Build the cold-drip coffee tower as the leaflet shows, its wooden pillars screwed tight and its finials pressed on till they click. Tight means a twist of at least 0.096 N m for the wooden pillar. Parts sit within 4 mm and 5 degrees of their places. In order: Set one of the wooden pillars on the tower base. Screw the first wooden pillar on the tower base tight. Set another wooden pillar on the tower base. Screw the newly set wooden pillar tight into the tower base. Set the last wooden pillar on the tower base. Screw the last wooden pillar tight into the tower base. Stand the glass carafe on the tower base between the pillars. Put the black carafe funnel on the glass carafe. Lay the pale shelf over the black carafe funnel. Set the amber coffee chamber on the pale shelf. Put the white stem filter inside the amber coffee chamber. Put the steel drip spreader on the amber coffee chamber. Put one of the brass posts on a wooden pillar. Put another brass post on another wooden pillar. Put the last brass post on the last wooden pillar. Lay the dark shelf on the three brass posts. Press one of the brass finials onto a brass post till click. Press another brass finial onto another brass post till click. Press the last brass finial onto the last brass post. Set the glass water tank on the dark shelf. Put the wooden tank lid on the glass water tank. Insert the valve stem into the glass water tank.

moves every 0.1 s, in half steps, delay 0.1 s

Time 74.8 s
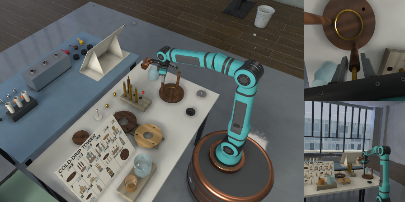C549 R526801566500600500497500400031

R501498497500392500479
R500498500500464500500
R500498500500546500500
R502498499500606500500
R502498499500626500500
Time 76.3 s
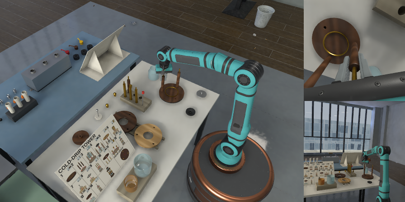C549 R526801566500600500401500511021

R502498499502608499500
R502498499500586500500
R502498499500560500500
R502498499500540500500
R502498499500522500500
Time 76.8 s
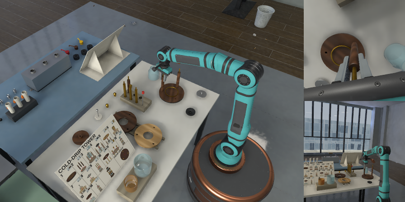C549 R526801566500600500431500573021

hold
hold
hold
R502498499500514500500
R502498499500524500500
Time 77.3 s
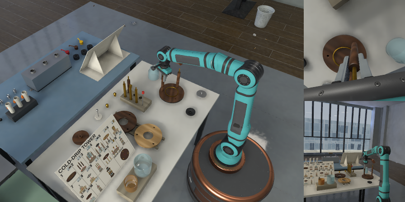C549 R526801566500600500437500578021

R502498499500522500500
hold
R502498499500504500500
hold
hold
R502498499500502500515
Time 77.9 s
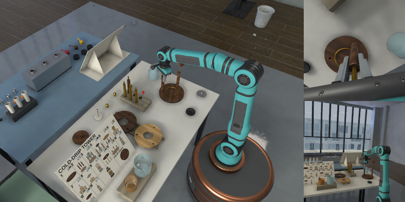C549 R526801566500600500445500584021

hold
hold
hold
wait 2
R502472499
R502442499
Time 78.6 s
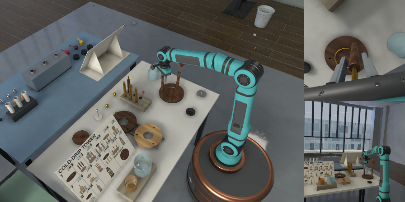C549 R526800566500600500446500584036

R502404499
R496386498502494499500
R472394494500464500500
R447418492500432500500
R429448489500404500500
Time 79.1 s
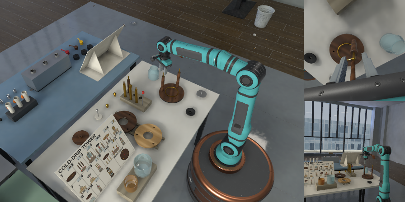C549 R522779565500600500432500573036

R425464487500394500500
R426474486500390500500
R426478486500390500500
R425482487500390500500
R425482487500390500500
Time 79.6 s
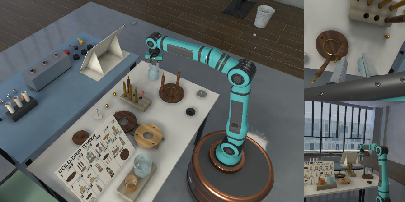C549 R505773563501600500400501499036

R425484487498390501500
R425484487499390503500
R425486487499390503500
R425488487499390503500
R425492487500390500500
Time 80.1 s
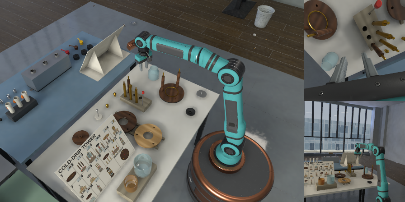C549 R488770560500600500435501424036

R425494487500390500500
R425498487500390500500
R426502489498390501500
R430512488498398501500
R439522490498410501500
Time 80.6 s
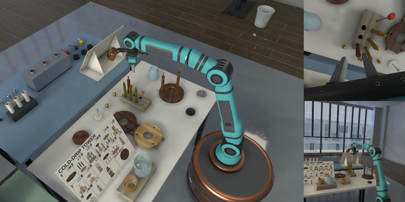C549 R471771557500600501514500401036

R457528492498438501500
R473530496498462501500
R491520497
hold
hold
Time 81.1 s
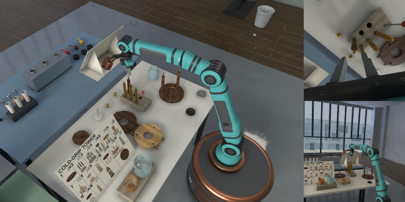C549 R465776556500600500543500410036

R503498501500500500500
hold
R503502501
R503520501
R503544501
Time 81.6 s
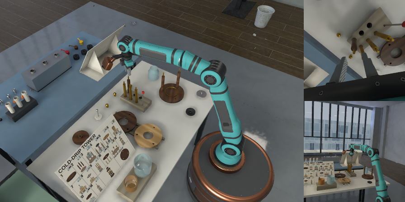C549 R465777556500600500543500410036

R501570502
R500586500
R502586499
R502576499
R504554499
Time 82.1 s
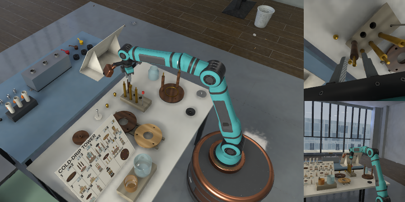C549 R464795557500600500543500410036

R503538501
R503524501
R502520499
R502512499
hold
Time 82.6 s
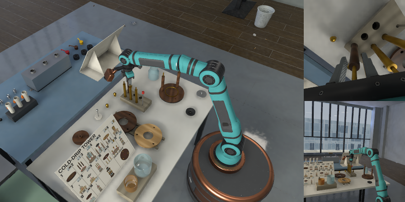C549 R465802557500600500543500410036

hold
R503496501500500500474
hold
hold
hold
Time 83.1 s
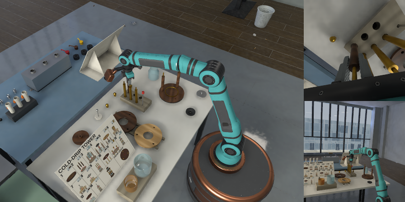C549 R465802557500600500543500410021

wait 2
R502472499
R504448499
R515426497501496502500
R536424496501488502500
R571440492500466500500
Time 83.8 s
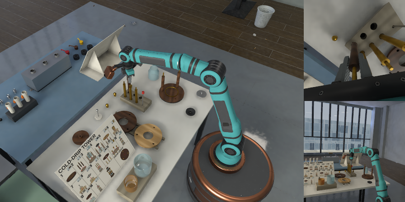C549 R467792556500600500545500411021

R606458486500446500500
R628476484499428498500
R635486484500422500500
R636494485499418498500
R637498482499418498500
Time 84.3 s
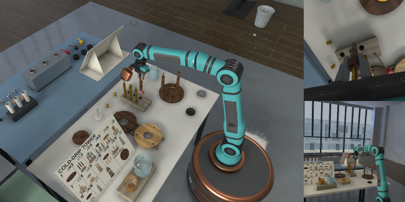C549 R492787553499600500583501445021

R638498484499416498500
R637500482501416497500
R637502482501416497500
R637504482501418497500
R637506482499418498500
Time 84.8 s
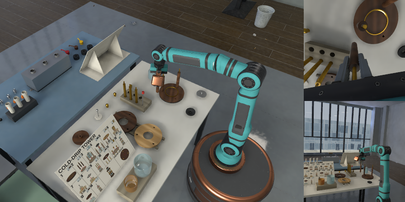C549 R522787549499600500600501506021

R635510484499420498500
R623514484499430498500
R608520487502444499500
R576524491502466499500
R544526495501482497500
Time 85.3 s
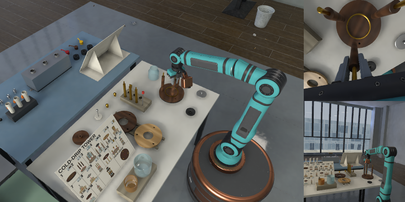C549 R547791546499600500585501553021

R519518497
hold
hold
R502498499
hold
hold
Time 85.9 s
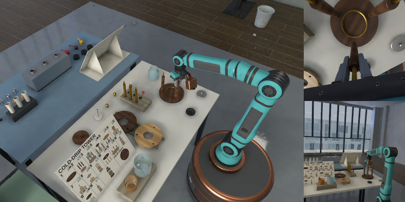C549 R549794546500600500583500555021

R502502499501500502500
R502506499
R502510499
R502510499
R502510499
R501508497
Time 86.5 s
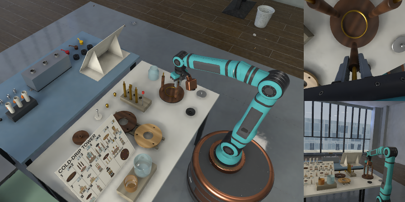C549 R550796546500600500583500555021

R501508497
R502510499
R502510499
R502510499
R502510499
